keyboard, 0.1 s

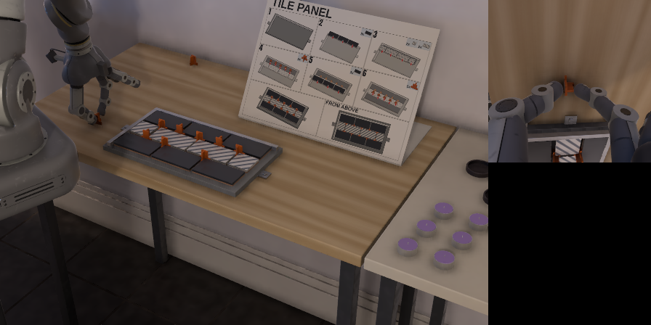R -372 874 1527, 7 99 11, 49 -13 86, 15, tips 0 -22 175, 30 124 157, 0 16 177, -30 124 158. Base. Camera 906, -1 56 83, 100 2 0

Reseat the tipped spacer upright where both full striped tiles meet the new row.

> x6 middle 0 1 1
